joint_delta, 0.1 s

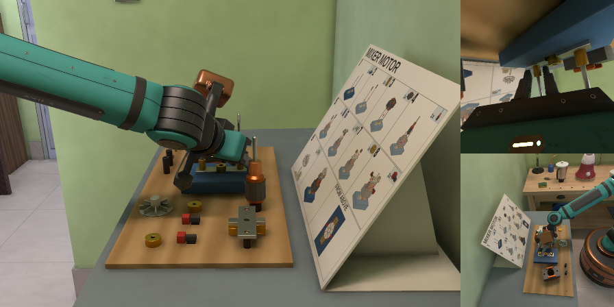R joints -15 4 110 61 36 -81, 750 306 59, 47 66 -59, -81 58 0, 23. Camera 691 -532 379, 5 94 -34, 100 -6 -3

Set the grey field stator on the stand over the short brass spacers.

R503495500495504504500
